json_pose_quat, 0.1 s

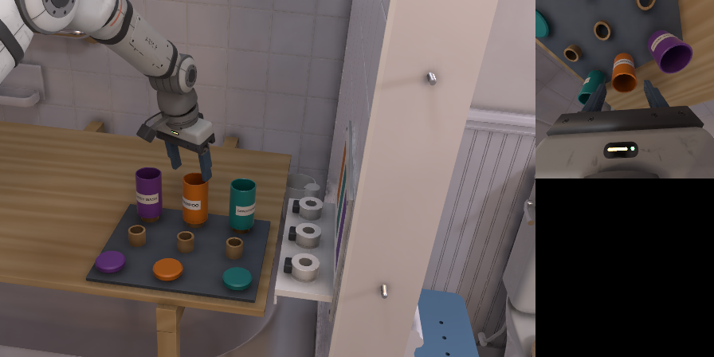R 759 -73 152, 23 -6 -97, 24 97 0, 68. Base. Camera -177 -507 735, 83 24 -50, 32 -95 7
{"arm": {"position": [0.759, -0.073, 0.152], "rotation": [0.117, 0.118, 0.986, -0.016], "gripper": 0.068}, "base": [0.000, 0.000, 0.000]}

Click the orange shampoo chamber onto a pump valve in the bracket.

{"arm": {"position": [0.765, -0.076, 0.125], "rotation": [0.122, 0.118, 0.985, -0.013]}}
